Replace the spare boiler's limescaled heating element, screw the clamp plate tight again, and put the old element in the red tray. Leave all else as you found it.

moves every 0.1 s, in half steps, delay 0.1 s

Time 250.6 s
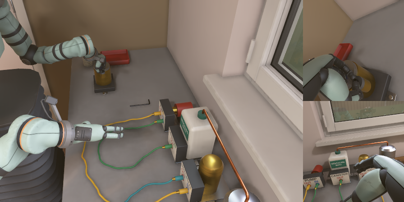C539 R468629371521561576597498475080t513490603i518589604m503590605e378625303 L443662495500600500471500404000t515469589i515452592m506464555e367639493

L499498502500604500500
L499498502499616502500e473374666
L500498500499620502500
L498498499499620502500
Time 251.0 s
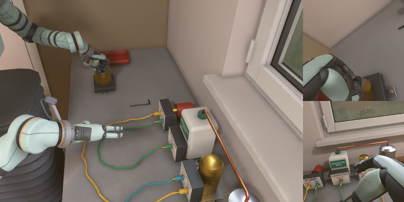C539 R468628371521561576597498475080t513490603i518589604m503590605e378625303 L443662495500600501418500443000t515469589i515452592m506463553e362622523

L500498497499618502500
L498498496497616500500
L497498498497610500500e556388539
L500496503498598499500
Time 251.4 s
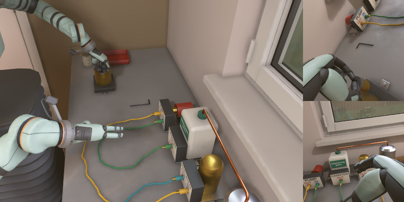C539 R468629371521561576597498475080t513490603i518589604m503590605e378625303 L443662495498600501404498528000t513468589i515452591m506463553e363596540

L504494508501588498500
L505496506501594498500
L505496504498608499500
L506496502497616500500
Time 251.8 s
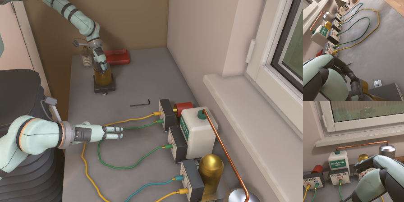C539 R468629370521561576597498475080t513490603i518589604m503590605e378626303 L443663494499600502447498585000t513469590i516453591m506463553e375585542

L506496499497620500500
L504496498498620499500
L505496496500620500500
L504496495500620500500t504487492i503512493m500500499
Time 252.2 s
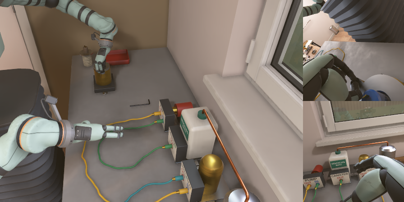C539 R468629371521562576597498475080t513490603i518589604m503590605e378626303 L443662495501600500532500595000t513469590i516453591m506463553e389591536

L502496494500618500500
L503496492502588501500t501493497i501506497
L503496492502542501500t499500500i500500499m500500501
Lt498501500i500499500m500500501
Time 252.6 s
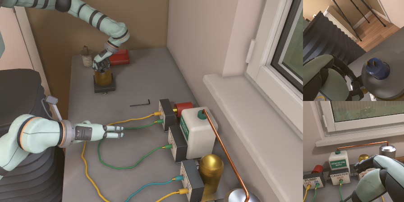C539 R469629371521562576597498475080t513490603i518589604m503590605e378626303 L443662495500600500590500543000t515470590i516453591m506463552e403592527

Lt498502500i500498500
Lt499503500i500498500
Lt499503500i499497500
hold
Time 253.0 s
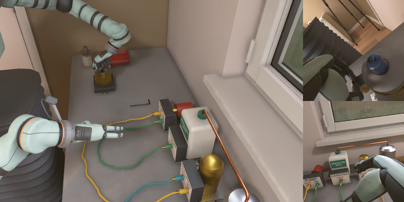C539 R468629371521561576597498475080t513490603i518589604m503590605e378626303 L444662494500600500592500539003t514472590i515451591m506463553e404592526

Lt500501500
L497496500i500499500m500501503
Li500499500m500500505
Lt501500500i500499500m500501506
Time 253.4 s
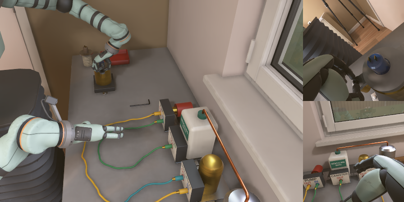C539 R468629371521561576597498475080t513490603i518589604m503590605e378625303 L444662494500600500592500539005t514474590i515449592m506463555e404592526

Lm499500505
Lm499500504
L498498499498472499500
L500498500498428499500
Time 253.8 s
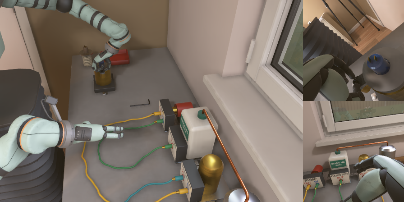C539 R469629371521561576597498475080t513490603i518589604m503590605e378625303 L444662494500600500591500541006t514474590i515448592m505464561e404592526

L499498502500402500500e450494535
L498498503500396500500
L498496503500394500500
L499498502498392499500
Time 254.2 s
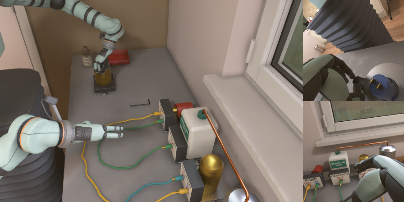C539 R468629371521561576597498475080t513490603i518589604m503590605e378625303 L444662494500600501542499591006t514474590i515448592m505463562e394591533

L499498502500392497500
L498498503501394498500
L498498503500400500500e447466525
L497498500498408499500
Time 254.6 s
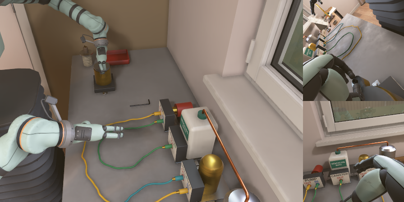C539 R468629371521561576597498475080t513490603i518589604m503590605e378625303 L444662495499600502464498593006t515474590i515448592m505463562e378588540

L498498499500414497500e466480512
L496496495498418499500e452524502
L495496494498416499500e438566489
L496498499501408498500e442586477
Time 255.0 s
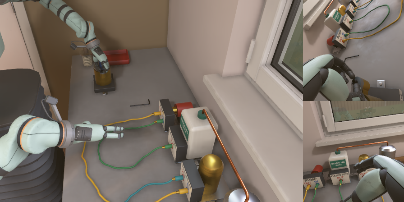C539 R469629371521561576597498475080t513490603i518589604m503590605e378625303 L444662495498600500415498552006t515474590i515448592m505463562e370586543

L498498503501398498500
L499496504502394497500
L499498502504392498500
L498498499503392500500
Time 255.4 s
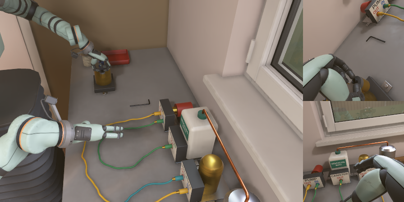C539 R468629371521561576597498475080t513490603i518589604m503590605e378625303 L443662495499600499402499480006t515474590i515448592m505463562e360605536

L498498499503392500500
L496498499504392501500
L497498498503394502500
L496498495503422502500t500496500i500505500
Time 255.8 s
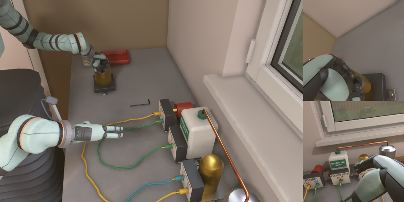C539 R468629371521562576597498475080t513490603i518589604m503590605e378625303 L443662495501600499448499415006t515474590i515448592m505463562e364630513

L494500495503464502500
L496500499t500496500i501505500
Lt500497500i500500499
Lt500502500i500501499
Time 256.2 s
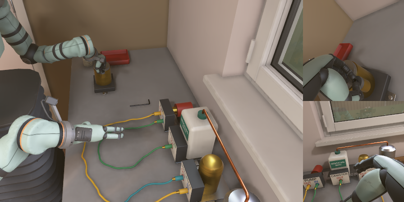C539 R469629371521561576597498475080t513490603i518589604m503590605e378625303 L443662495500600500472500404000t515470590i515451592m505463562e367639494

Lt501496498i501506497m500500499
Lt501491494i502511494m500500497
Lt501493497i502509496
Lt501493496i502510495m500500497
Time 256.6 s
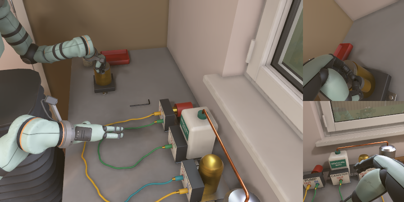C539 R468629371521561576597498475080t513490603i518589604m503590605e378625303 L443662495500600500471500404000t515469590i515452591m505463560e367639494

Lt501491495i502511494m500500497
Lt502490494i502512493
Lt502488493i502513492m500500497
Li502514491
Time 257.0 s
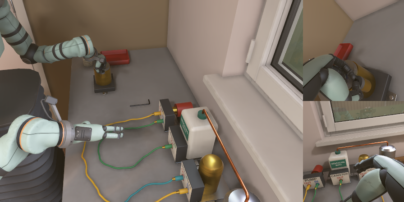C539 R468629371521561576597498475080t513490603i518589604m503590605e378625303 L443662495500600500471500404000t515469590i516452591m505463557e367639494

L500498500500532500500m500500498
L500498500500580500500m500500498e476430644
L500498500499610502500t502490494i503512493
L500498500498618503500t502488493i502513492m500499499
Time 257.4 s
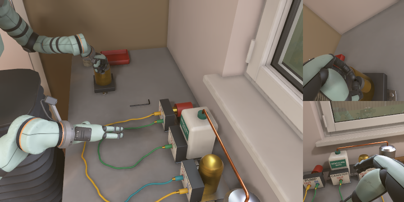C539 R468629371521561576597498475080t513490603i518589604m503590605e378625303 L443662495500600501437501422000t514469590i515452591m505463554e365632509

L498500499498620503500i503514491
L500498497499620502500
L498500496497618500500
L496500495497616500500e538382550
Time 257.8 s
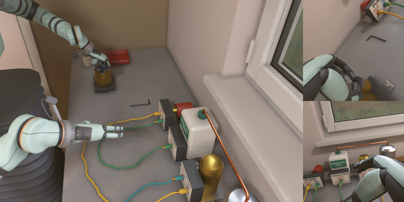C539 R468629371521561576597498475080t513490603i518589604m503590605e378625303 L444662495499600501400499501000t514470590i516452591m505462553e361605535

L497498498497606500500
L497496500498590499500
L500496503501582498500
L500498503501590498500
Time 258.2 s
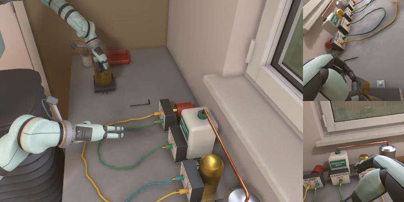C539 R469629371521561576597498475080t513490603i518589604m503590605e378626303 L444662495499600501428499569000t514469590i516452591m505462553e371584543

L500498500500606500500
L498498499497616500500
L498498499497620500500
L500496497500620500500
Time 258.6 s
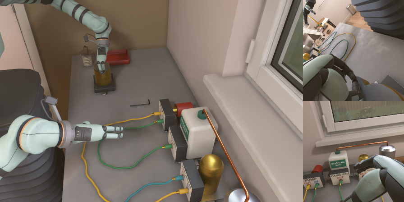C539 R468629371521562576597498475080t513490603i518589604m503590605e378625303 L444662495500600500499500600000t514469590i516452592m505462553e381588539

L500496497500620500500
L497496498500620500500
L497496498500618500500i503513491
L498496499500588500500t501494497i501506497
